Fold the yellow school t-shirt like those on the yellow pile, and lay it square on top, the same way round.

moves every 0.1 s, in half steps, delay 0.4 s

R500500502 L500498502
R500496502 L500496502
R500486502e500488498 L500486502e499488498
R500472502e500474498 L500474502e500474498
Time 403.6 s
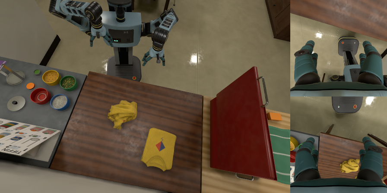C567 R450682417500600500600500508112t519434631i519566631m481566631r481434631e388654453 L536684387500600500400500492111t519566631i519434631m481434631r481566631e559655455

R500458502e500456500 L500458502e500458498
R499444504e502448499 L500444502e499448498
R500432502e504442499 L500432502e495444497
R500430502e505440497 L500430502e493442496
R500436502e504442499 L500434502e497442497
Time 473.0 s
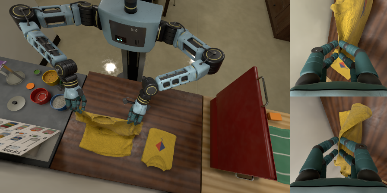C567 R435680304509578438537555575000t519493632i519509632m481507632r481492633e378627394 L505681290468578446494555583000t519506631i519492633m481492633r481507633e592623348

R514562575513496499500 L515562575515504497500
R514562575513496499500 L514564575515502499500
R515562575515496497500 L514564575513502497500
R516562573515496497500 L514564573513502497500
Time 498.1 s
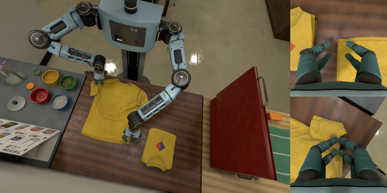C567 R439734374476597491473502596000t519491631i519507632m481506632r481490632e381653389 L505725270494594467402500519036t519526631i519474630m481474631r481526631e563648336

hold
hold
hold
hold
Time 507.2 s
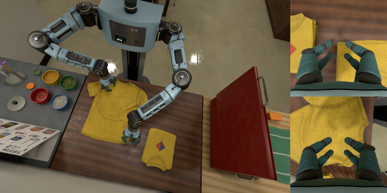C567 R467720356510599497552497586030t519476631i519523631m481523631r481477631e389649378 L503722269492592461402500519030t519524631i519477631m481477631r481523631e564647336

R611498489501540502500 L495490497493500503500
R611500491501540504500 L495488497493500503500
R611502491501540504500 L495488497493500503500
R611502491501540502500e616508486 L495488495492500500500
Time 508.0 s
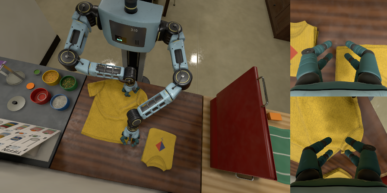C567 R503718347503600499585498553031t519476631i519524631m481524631r481476631e426654359 L502719266491588454402500519031t519524631i519477631m481476631r481524631e564646336

R573500494500528502500 L496492499496500501500
R540500497
L498496501
L496498501498500500500
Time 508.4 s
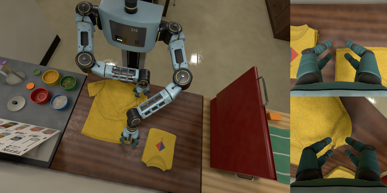C567 R521719346501600500595499532031t519476631i519524631m481524631r481476631e446655359 L501718265491586450402500519031t519524631i519477631m481476631r481524631e564645336

L498498501
hold
hold
hold
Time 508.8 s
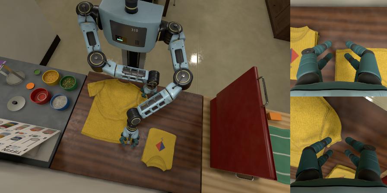C567 R531719345499600500598501521031t519476631i519524631m481524631r481476631e457655361 L501717264490585448402500519031t519524631i519477631m481476631r481524631e564645336

hold
R496498501 L497496503
hold
L497496503
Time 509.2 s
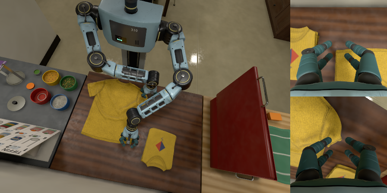C567 R531719345500600500598500521031t519476631i519524631m481524631r481476631e456655361 L501717264490585448402500519031t519524631i519477631m481476631r481524631e564645336

hold
hold
R498504501 L497502503
R498514501e500512500 L497514503e498516500
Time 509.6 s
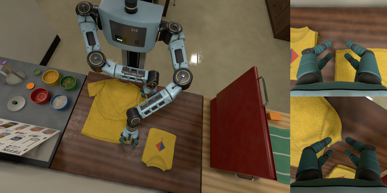C567 R530719345500600500598500521031t519476631i519524631m481524631r481476631e456655361 L501717264490585448402500519031t519524631i519477631m481476631r481524631e564645336

R498532501e502530500 L499532504e498534500
R500548502e502546500 L500550502e498550500
R500564502e501558502 L500564502e496560499
R500564502e502560500 L500562502e496562499
R497560503e500560500 L500560502e498562500
R497558503e500560500 L499558504e498562500
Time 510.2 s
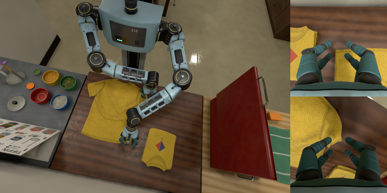C567 R530721345500600500598500521031t519476631i519524631m481524631r481476631e456657361 L500719264490585448402500519031t519524631i519477631m481476631r481524631e564647336

R497556503e500560500 L499556504e498560500
R500556502e502560500 L499556504e498560500
R500552502e500558500 L500550502e500558500
R500540502e500548498 L500540502e500550500
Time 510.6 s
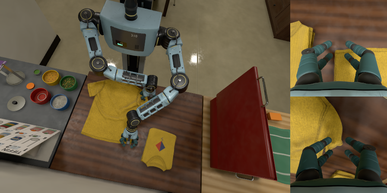C567 R530731344500600500598500521031t519476631i519524631m481524631r481476631e456666361 L500729264490585448402500519031t519524631i519477631m481476631r481524631e564656336

hold
hold
hold
hold
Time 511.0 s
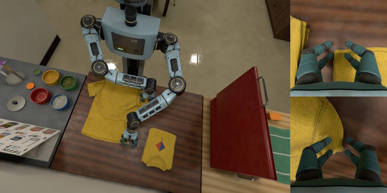C567 R530740345500600500598500521031t519476631i519524631m481524631r481476631e456676361 L500739264490585448402500519031t519524631i519477631m481476631r481524631e564666336

hold
hold
R498508501 L498504501
R498514501 L498510501500502500500
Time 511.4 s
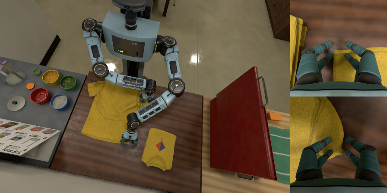C567 R530743345500600500598500521031t519476631i519524631m481524631r481476631e456679361 L501741264490585448402500519031t519524631i519477631m481476631r481524631e564669336

R497514503
L498506501
L500502502500500500500
R498500501
hold
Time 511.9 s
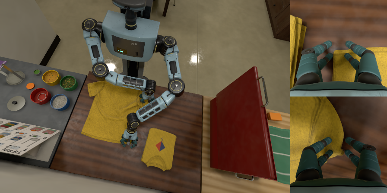C567 R530744345500600500598500521031t519476631i519524631m481524631r481476631e456679361 L500742264490585448402500519031t519524631i519477631m481476631r481524631e564670336

hold
R498500501
R498502501 L498500501
hold
R500504502 L498502500
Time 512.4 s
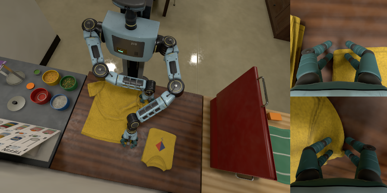C567 R530745345500600500598500521031t519476631i519524631m481524631r481476631e456680361 L500743264490585448402500519031t519524631i519477631m481476631r481524631e564670336

R500504502 L498504500
R500506502 L498504500
hold
hold
hold
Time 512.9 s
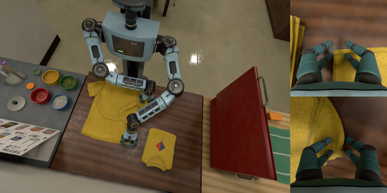C567 R530746345500600500598500521031t519476631i519524631m481524631r481476631e456680361 L500743264490585448402500519031t519524631i519477631m481476631r481524631e564670336

R498504501t500505500i500495500m500496500r500505500 Lt500494500i500505500m500505500r500495500
R496504501500500498500 L496502501
R494502501i500495500m500496500 L493502503t500494500i500505500m500506500
R494502501t500504500i500495500m500496500r500504500 L491504502t500494500i500505500m500506500r500495500
R494504501t500504500i500495500m500496500r500504500 L491502502t500494500i500505500m500506500r500495500
